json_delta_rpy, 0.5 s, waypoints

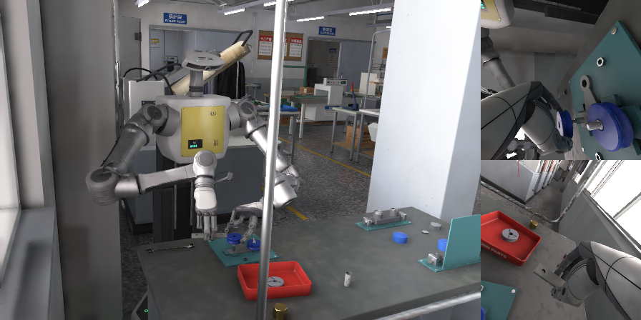R 599 -252 128, 0 0 -100, 87 -49 0, 17, tips 16 32 134, 26 65 135, 7 65 136, -11 46 60. L 548 -116 65, 28 -71 -64, 92 40 -4, 33, tips 13 -15 134, 17 -79 135, 7 -48 68, -11 -46 60. Camera 1575 -855 678, -78 57 -25, 58 81 4

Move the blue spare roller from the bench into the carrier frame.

{"right": {"position": {"x": 0.1, "y": -0.1, "z": 0.0}, "rotation": {"roll": -0.1, "pitch": 0.0, "yaw": 0.0}, "grip": 0.02, "thumb": {"thumb_x": 5.0, "thumb_y": 20.8, "thumb_z": -6.1}, "index": {"index_x": -1.5, "index_y": -9.8, "index_z": -3.4}, "middle": {"middle_x": -0.7, "middle_y": -10.5, "middle_z": -4.9}, "ring": {"ring_x": 0.0, "ring_y": -0.7, "ring_z": 0.1}}, "left": {"position": {"x": -0.7, "y": 0.3, "z": -12.0}, "grip": 0.17, "thumb": {"thumb_x": 2.0, "thumb_y": -18.0, "thumb_z": -2.1}, "index": {"index_x": 1.9, "index_y": 17.8, "index_z": -4.0}, "middle": {"middle_x": 0.0, "middle_y": 0.5, "middle_z": 0.4}, "ring": {"ring_x": 0.0, "ring_y": 0.2, "ring_z": 0.2}}}
